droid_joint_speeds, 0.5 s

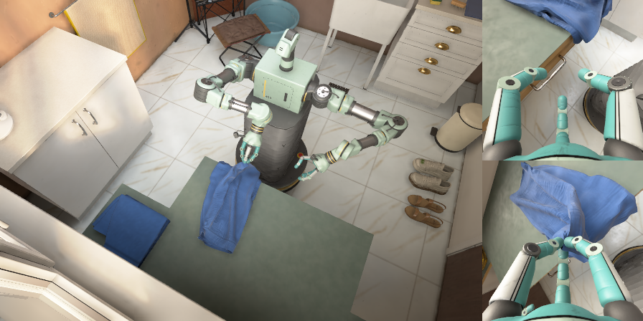R joints 112 9 -96 115 -146 110 62, 502 31 946, 65 0 -76, -75 -17 -64, 2, tips 0 -7 147, 8 7 148, -8 6 149. L joints 71 92 -73 134 -93 45 -85, 404 286 880, 50 -58 -64, -45 -81 38, 56, tips 0 36 146, 32 -18 147, -31 -18 146. Torso joints 216. Base. Camera 1133 342 2183, -43 -23 -87, -47 88 0

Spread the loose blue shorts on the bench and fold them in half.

[0.03, -0.18, 0.16, -0.35, 0.05, 0.12, 0.23, 0.69, 0.000, 0.000, 0.000, 0.000, 0.000, 0.000, 0.000, 0.000, 0.000, 0.00, 0.00, 0.00, 0.00, 0.00, 0.00, 0.00, 0.60, 0.000, 0.000, 0.000, 0.000, 0.000, 0.000, 0.000, 0.000, 0.000, 0.000, 0.000, 0.000, 0.000]
